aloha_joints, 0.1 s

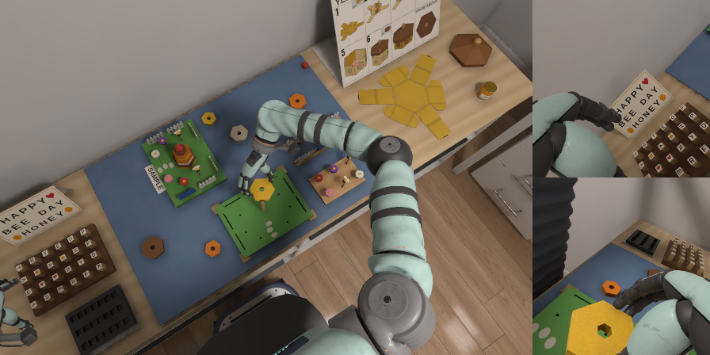R joints 61 55 -72 75 154 -90 -37, 422 -206 155, -42 0 -91, -2 100 1, 55, tips 13 3 105, 20 71 106, 5 71 105. L joints 56 103 -56 128 88 -62 70, 418 353 320, 0 0 -100, -100 0 0, 81, tips 13 10 103, 18 -89 104, 3 -89 105. Torso joints 344. Base. Camera 161 -66 1098, 27 -17 -95, -53 -85 0
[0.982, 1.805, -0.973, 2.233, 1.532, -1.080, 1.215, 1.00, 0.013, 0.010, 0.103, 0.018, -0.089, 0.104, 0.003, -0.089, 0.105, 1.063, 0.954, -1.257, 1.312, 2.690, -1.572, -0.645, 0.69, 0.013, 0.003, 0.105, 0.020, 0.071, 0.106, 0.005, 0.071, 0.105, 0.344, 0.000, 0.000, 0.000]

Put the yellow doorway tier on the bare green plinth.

[0.982, 1.806, -0.973, 2.233, 1.532, -1.079, 1.214, 1.00, 0.013, 0.010, 0.103, 0.018, -0.089, 0.104, 0.003, -0.089, 0.105, 1.099, 0.904, -1.279, 1.284, 2.720, -1.705, -0.668, 0.50, 0.014, 0.017, 0.105, 0.019, 0.065, 0.105, 0.006, 0.065, 0.104, 0.344, 0.000, 0.000, 0.001]
